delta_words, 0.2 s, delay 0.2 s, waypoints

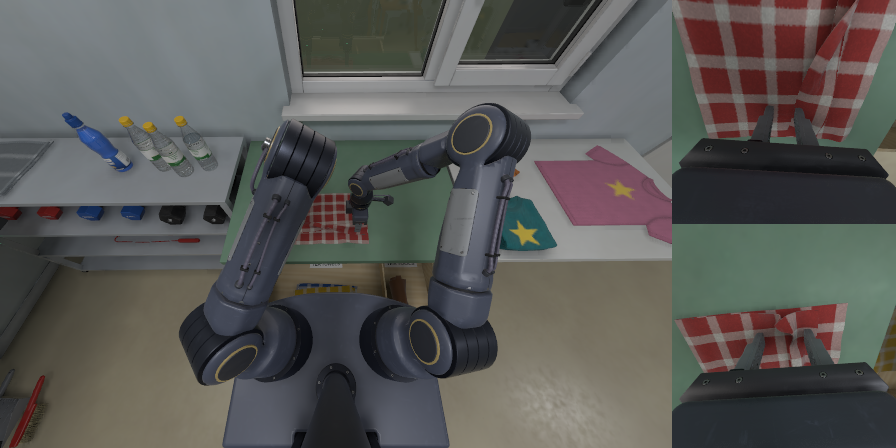R 77 707 413, 0 100 0, 0 0 -100, 54. L -155 706 433, 0 100 0, 0 0 -100, 28. Base. Head 0 60. Camera 1481, 0 87 50, 100 0 0

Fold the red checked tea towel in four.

R down 2 near 3 tipaway 0 open 5 L down 3 near 8 tipaway 0 open 16 B499500500 E500499
